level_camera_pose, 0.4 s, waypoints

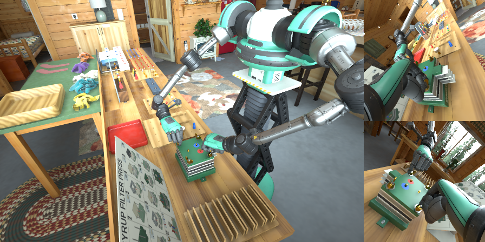R -42 606 667, 18 94 -29, 49 -34 -80, 0, tips 21 44 80, 18 41 121, 6 43 75, -10 40 66, -22 39 60. L 90 607 618, -25 94 24, 65 34 -68, 0, tips 21 -44 80, 17 -52 126, 7 -44 74, -10 -40 66, -22 -38 60. Base. Camera 719, -3 58 81, 100 5 0
R489652417518594471549466420000t500500500i500500500m500500500r500500500l500500500 L523652404475594524565534432000t500500500i500500500m500500500r500500500l500500500 B500500500

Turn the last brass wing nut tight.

R483652420518594471549466420000i500497499r500499501 L527652401476594524565534432000t501500500l500500501
